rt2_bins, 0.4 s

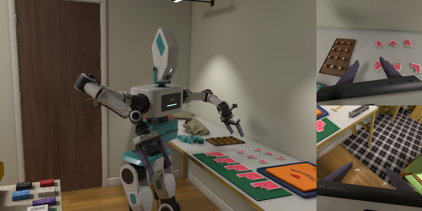R 381 -421 165, 57 1 -82, 0 -100 -1, 128. L 367 505 134, 18 59 -79, 96 -29 0, 80. Base. Camera 1115 -1437 664, -59 79 -17, 80 60 2

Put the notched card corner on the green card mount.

0 128 128 128 128 128 128 1 128 128 128 128 128 128 96 116 129 89
